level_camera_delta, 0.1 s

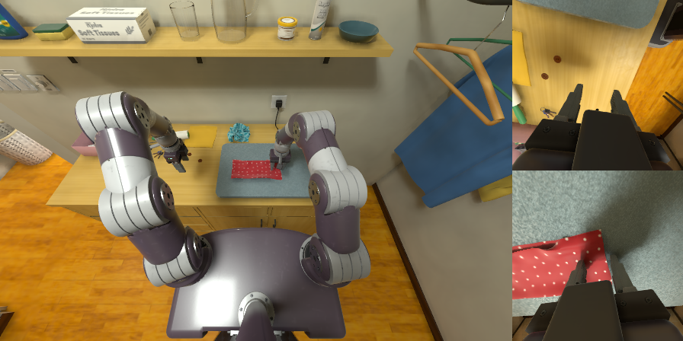R 111 744 497, -3 100 0, 100 3 3, 46. L -327 632 437, 0 100 1, 0 1 -100, 54. Base. Head 0 57. Camera 1673, 0 84 54, 100 0 0

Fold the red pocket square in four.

R500503500 L500500500 B500500500
